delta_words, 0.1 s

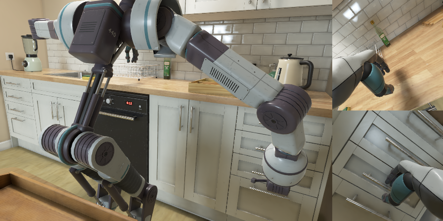R 582 617 1017, 31 77 56, 37 -64 67, 36, tips 21 30 153, 30 86 155, 6 86 155. L -246 45 1574, 0 100 0, -47 0 -88, 45, tips 21 -25 153, 30 -91 155, 6 -90 154. Base. Camera 1128, 1 25 97, 100 -3 0

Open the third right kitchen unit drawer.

R right 2 down 6 away 4 tipaway 0 open 1t500500500i500500500m500501500 L right 0 close 1t500500500m500500500 B500500500
